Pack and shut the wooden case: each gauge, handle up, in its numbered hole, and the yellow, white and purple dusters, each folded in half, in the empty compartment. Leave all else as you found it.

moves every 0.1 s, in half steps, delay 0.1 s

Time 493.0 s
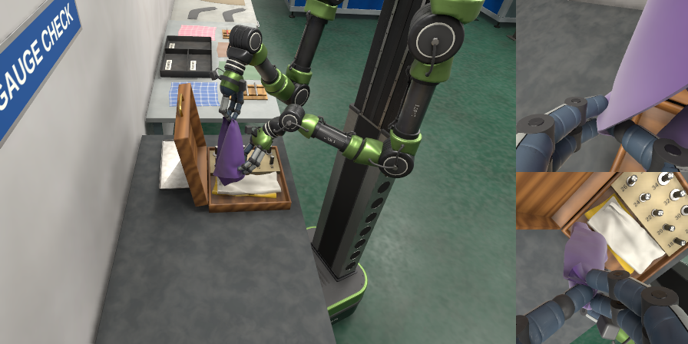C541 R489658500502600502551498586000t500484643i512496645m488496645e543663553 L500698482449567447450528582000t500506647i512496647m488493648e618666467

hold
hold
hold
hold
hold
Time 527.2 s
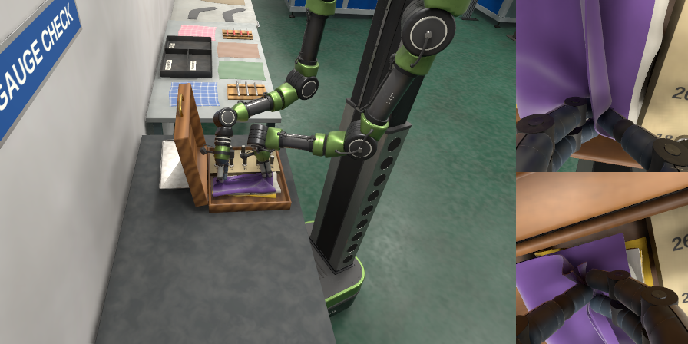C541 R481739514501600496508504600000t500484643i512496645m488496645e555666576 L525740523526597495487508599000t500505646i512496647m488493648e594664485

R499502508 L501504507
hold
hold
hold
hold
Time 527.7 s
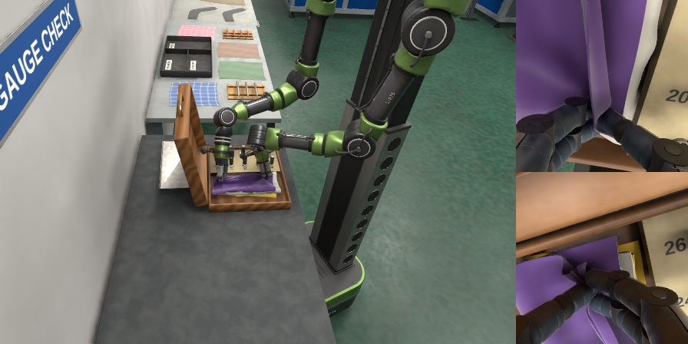C541 R481740515501600496508503600000t500484643i512496645m488496645e555666576 L525741524526597496487508599000t500505646i512496647m488493648e593664485

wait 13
Rt500515494i500491494m500490494 Lt500479488i500515492m500518491
Rt500506498i500505499m500504499 Lt500492494i500504496m500507495
Rt500496501i500517501m500520501 Lt500509499i500490499m500493498
R503500500t500491503i500521502m500526502 Lt500516500i500488499m500488499
Rt500488503i500523502m500525502 Lt500518501i500484501m500487500
Rt500493501m500514501 Lt500512501
Rt500497500m500505500 Lt500504500i500494501m500496500
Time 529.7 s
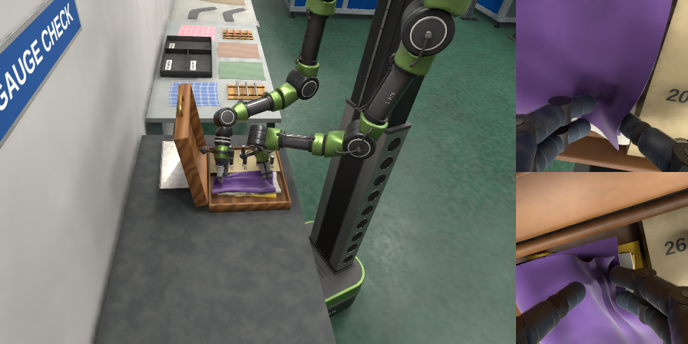C541 R481740515501600496509503600030t500475646i512520646m488523647e555666576 L525741524526597496487508599023t500521646i512482647m488481647e593664485

R503498500
hold
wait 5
R503496500 L503496500
R503488500 L503488500
R501478502 L503476503
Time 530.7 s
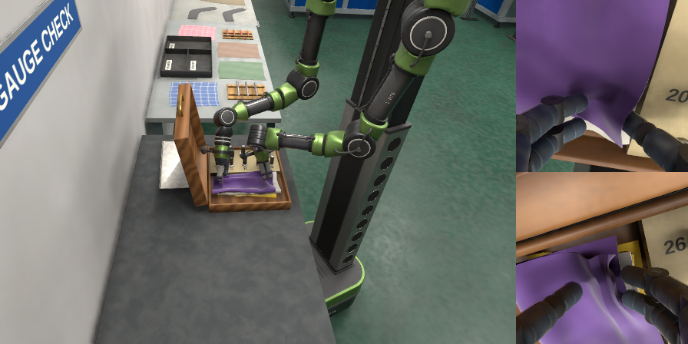C541 R481740515501600496509503600032t500475645i512524646m488524647e556666576 L525740524526597496487508599025t500522646i512480647m488480647e593664485

R501468502 L501462504501502502500
R501460502 L501454504504500502500
R504456502 L501450504506500500500
R506456500502500499500 L502452499507500502500
R506456498503500500500 L501454489505500506500
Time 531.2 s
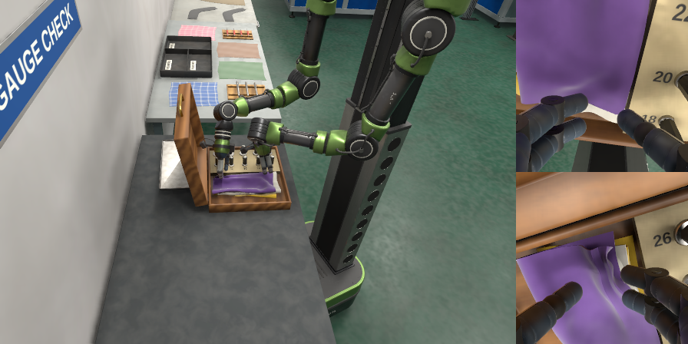C541 R481732516501600496509503600032t500475645i512524646m488524646e557666577 L525731525525597498487505599025t500522646i512480647m488480647e595665484

R507456496 L501456477504500510500
R509456495503500500500 L502458472501500513500
R509456495503500500500 L504460468501500513500
R509456495503500500500 L504460468499500514500
R509456495504500502500 L504460468499502514500
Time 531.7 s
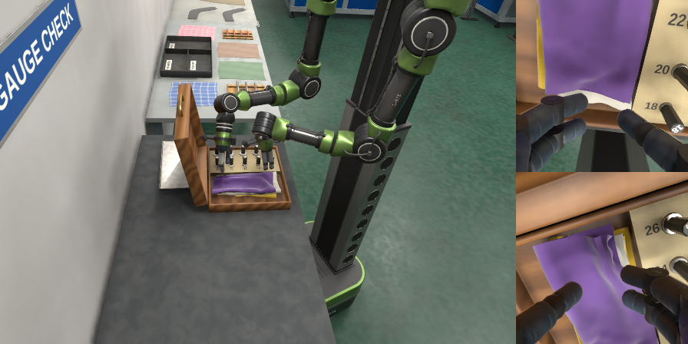C541 R482723515501600499509501600032t500475645i512524646m488524646e558666577 L525722519516599500487502599025t500522646i512480647m488480647e602666482

R510456496 L502458469500502516500
R510458496504500499500 L503460470501500513500
R510460496 L502464472502500511500
R507466496503500500500 L501470477501500510500
R506474498 L501478483499500508500
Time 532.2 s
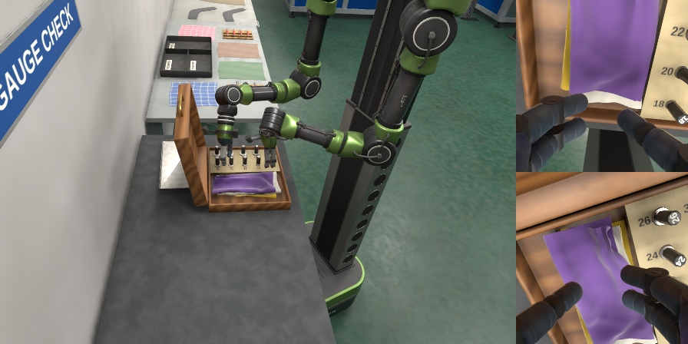C541 R484714514501600501509499600032t500475645i512524646m488524646e558666577 L524714513506600501487500599025t500522646i512480647m488480647e608666480

R503482497 L502484490500500506500
L503492495
L503496497
R503498500
hold
hold
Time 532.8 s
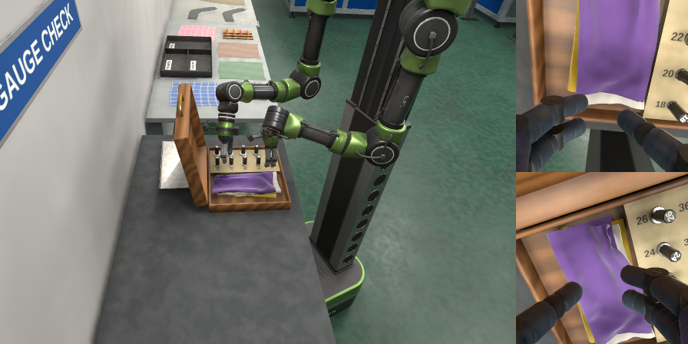C541 R484712514501600501509499600032t500475645i512524646m488524646e557666577 L524712511504600501487500599025t500522646i512480647m488480647e609666480

B497501500
B489504500
B477508500
B465513500
B455517500
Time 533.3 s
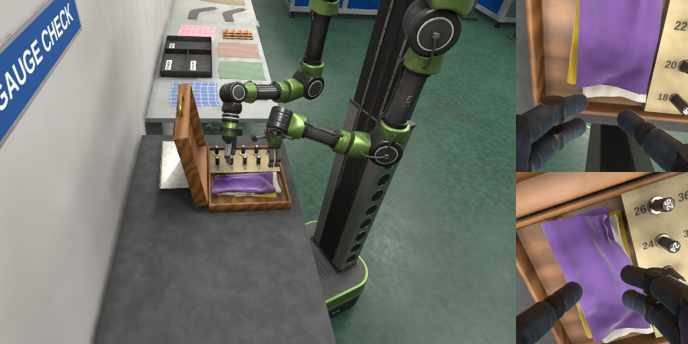C541 R492712515501600501509499600032t500475645i512524646m488524646e567666579 L532713513505600501487500599025t500522646i512480647m488480647e619666481

B447519499
B443521499
B442522500
B444521500
B449518500
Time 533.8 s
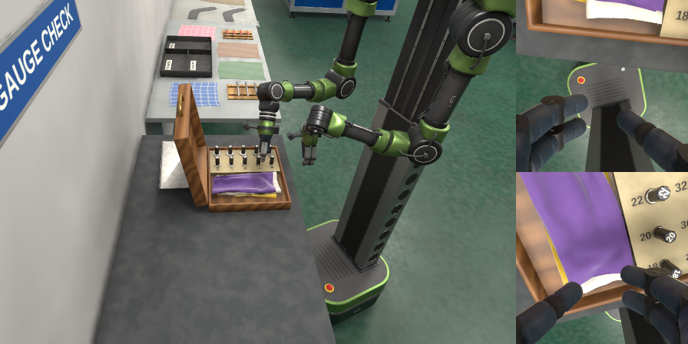C541 R526712519500600501509499600032t500475645i512524646m488524646e598666582 L566712517504600501487500599025t500522646i512480647m488480647e650666486

B457516500
B467512500
B478508499
hold
hold
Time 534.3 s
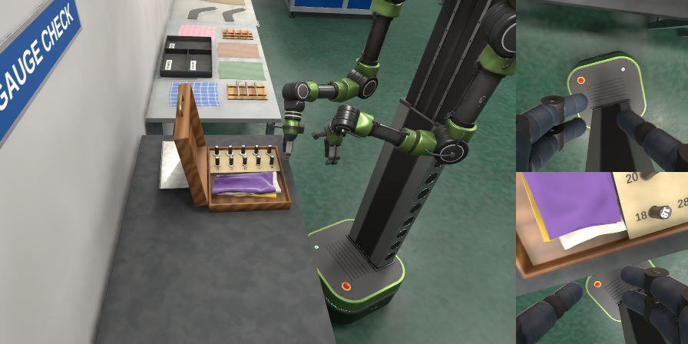C541 R543711522500600501509499600032t500475645i512524646m488524646e615666585 L583712519503600501488500599025t500522646i512480647m488480647e667666488

hold
hold
hold
hold
hold
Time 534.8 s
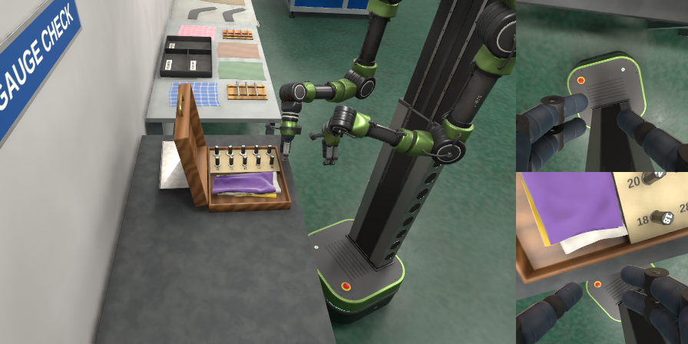C541 R541712522501600501509499600032t500475645i512524646m488524646e615666585 L581712519504600501488500599025t500522646i512480647m488480647e666666488

hold
hold
hold
hold
hold
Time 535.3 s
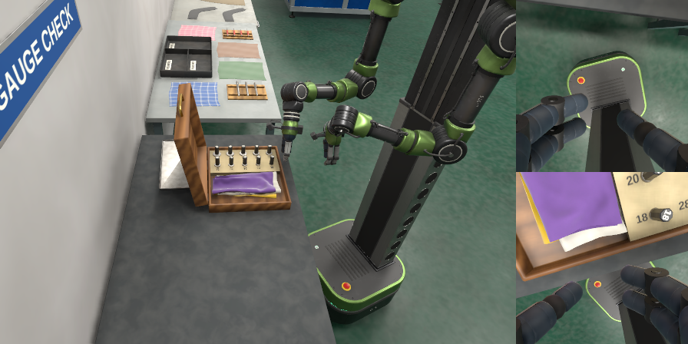C541 R541712521501600501509498600032t500475645i512524646m488524646e615666585 L581712519504600501488500599025t500522646i512480647m488480647e666666488

hold
R500492500503494503500t500505500i500496500m500495500 L508498491t500508500i500492500m500492500
R494488500505488506500 L510498478500500503500t500516500i500483500m500483500
R487480498511480512500i500496500 L515500460t500524500i500476500m500476500
R483474499513476515500t500504499i500497499m500497499 L519500449500500503500t500527500i500473500m500473500
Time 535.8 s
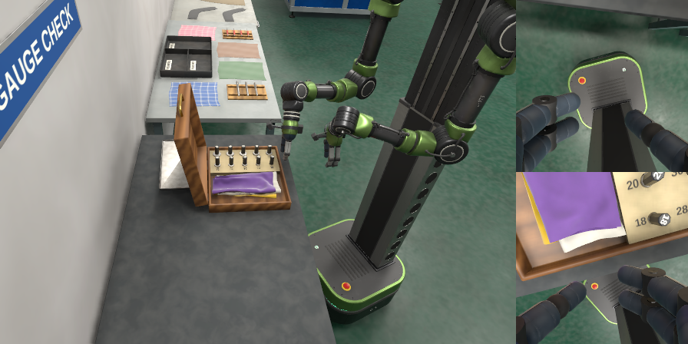C541 R540711522498600503505497600025t500479645i512521646m488520647e614666584 L582712517503600501488500599045t500532646i512470647m488470647e667666487

R482470500517470517500t500501500i500498500m500499500 L524500442498500504500t500528500i500472500m500472500
R482470500517470517500t500504499i500498499m500497499 L527500439498500504500t500526500i500474500m500474500
R482470500517468517500t500507498i500495499m500494499 L527498439500500506500t500521500i500477499m500477499
R482470500516468518500t500499501i500500501m500500501 L527498439
R482470500516468518500i500501501m500502501 L527498439498500504500t500507499
